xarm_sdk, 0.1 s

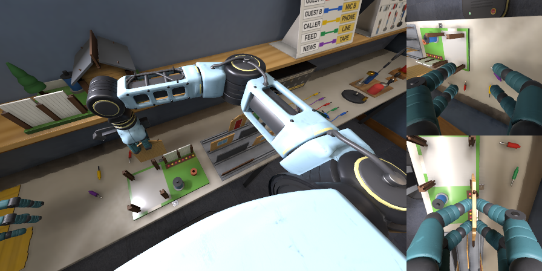R 439 49 1000, 7 -1 -100, 100 -1 7, 0, tips 19 -7 130, 19 7 130, -19 6 131, -19 -8 130. L 345 365 1002, 0 -50 -87, 0 87 -50, 49, tips 19 33 131, 19 -33 131, -19 -33 131, -19 33 131. Base. Head -26 54. Camera 119 -30 1412, 52 -26 -81, -44 -90 0
right.set_servo_cartesian([439.4, 49.0, 1000.0, 175.9, 0.5, 89.4])
right.set_gripper_position(0)
right.move_thumb(18.8, -7.4, 130.0)
right.move_index(18.6, 7.1, 130.0)
right.move_middle(-18.6, 6.2, 130.6)
right.move_ring(-18.6, -8.3, 130.4)
left.set_servo_cartesian([345.1, 365.2, 1001.8, -150.1, -0.1, 179.8])
left.set_gripper_position(377)
left.move_thumb(18.5, 33.0, 131.1)
left.move_index(18.6, -32.7, 131.2)
left.move_middle(-18.6, -32.6, 131.0)
left.move_ring(-18.6, 32.7, 131.1)
base.move(0.0, 0.0, 0.0)
head.move(-26.1, 54.4)

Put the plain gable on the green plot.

right.set_servo_cartesian([441.3, 108.6, 991.8, 175.4, -0.1, 89.5])
right.move_thumb(18.7, 13.6, 117.9)
right.move_index(18.6, -23.5, 108.4)
right.move_middle(-18.6, -27.0, 106.8)
right.move_ring(-18.6, 23.6, 108.0)
left.set_servo_cartesian([345.0, 365.4, 1001.8, -150.0, -0.1, 179.8])
left.set_gripper_position(380)
left.move_thumb(18.4, 32.7, 131.1)
left.move_index(18.6, -32.6, 131.2)
left.move_ring(-18.6, 32.9, 131.2)
base.move(-0.1, 0.1, 0.0)
